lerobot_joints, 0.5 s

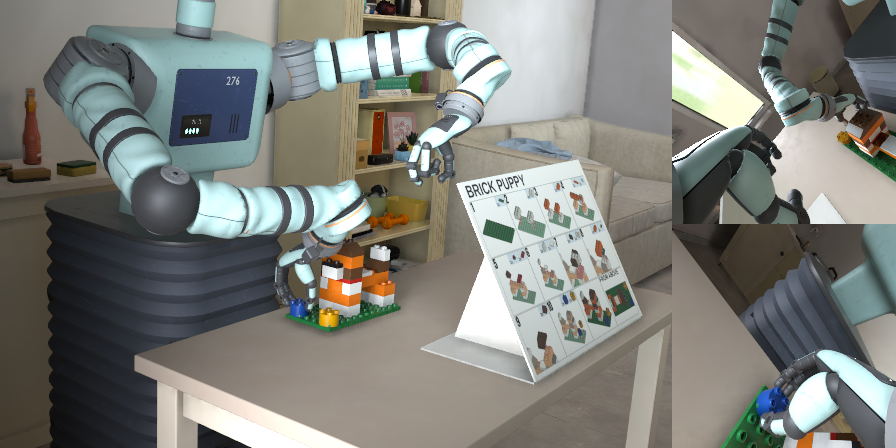R joints 66 28 -71 95 132 -104 -73, 327 -6 33, 1 16 -99, -100 2 -1, 29, tips 12 16 104, 19 57 105, 3 58 105. L joints 101 62 -86 96 149 -65 -36, 498 102 241, 0 0 -100, 9 100 0, 28, tips 13 -12 91, 13 -67 92, 5 -37 62. Torso joints 214. Base. Camera 1218 -1028 467, -61 76 -22, 77 63 5
{"right_j1.pos": 66.4, "right_j2.pos": 27.9, "right_j3.pos": -71.1, "right_j4.pos": 95.5, "right_j5.pos": 132.3, "right_j6.pos": -104.4, "right_j7.pos": -73.1, "right_grip.pos": 36, "right_thumb_x.pos": 12.5, "right_thumb_y.pos": 15.6, "right_thumb_z.pos": 104.3, "right_index_x.pos": 19.1, "right_index_y.pos": 56.9, "right_index_z.pos": 104.7, "right_middle_x.pos": 3.4, "right_middle_y.pos": 57.7, "right_middle_z.pos": 105.2, "left_j1.pos": 100.9, "left_j2.pos": 62.5, "left_j3.pos": -86.5, "left_j4.pos": 95.7, "left_j5.pos": 148.9, "left_j6.pos": -65.4, "left_j7.pos": -35.5, "left_grip.pos": 34, "left_thumb_x.pos": 12.6, "left_thumb_y.pos": -11.6, "left_thumb_z.pos": 90.9, "left_index_x.pos": 13.1, "left_index_y.pos": -66.9, "left_index_z.pos": 91.9, "left_middle_x.pos": 5.1, "left_middle_y.pos": -36.8, "left_middle_z.pos": 61.9, "t1.pos": 213.7, "forward.pos": 0.0, "left.pos": 0.0, "turn_left.pos": 0.0}

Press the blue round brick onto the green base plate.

{"right_j1.pos": 68.0, "right_j2.pos": 39.8, "right_j3.pos": -69.3, "right_j4.pos": 111.1, "right_j5.pos": 137.7, "right_j6.pos": -104.1, "right_j7.pos": -68.2, "right_grip.pos": 53, "right_thumb_x.pos": 12.4, "right_thumb_y.pos": 10.3, "right_thumb_z.pos": 104.3, "right_index_x.pos": 18.1, "right_index_y.pos": 65.3, "right_index_z.pos": 105.7, "right_middle_x.pos": 3.4, "right_middle_y.pos": 66.7, "right_middle_z.pos": 105.2, "left_j1.pos": 100.8, "left_j2.pos": 62.5, "left_j3.pos": -86.5, "left_j4.pos": 95.7, "left_j5.pos": 148.9, "left_j6.pos": -65.4, "left_j7.pos": -35.6, "left_grip.pos": 34, "left_thumb_x.pos": 12.6, "left_thumb_y.pos": -12.3, "left_thumb_z.pos": 91.0, "left_index_x.pos": 13.1, "left_index_y.pos": -67.1, "left_index_z.pos": 91.9, "left_middle_x.pos": 5.1, "left_middle_y.pos": -37.0, "left_middle_z.pos": 61.9, "t1.pos": 213.8, "forward.pos": 0.0, "left.pos": 0.1, "turn_left.pos": 0.0}
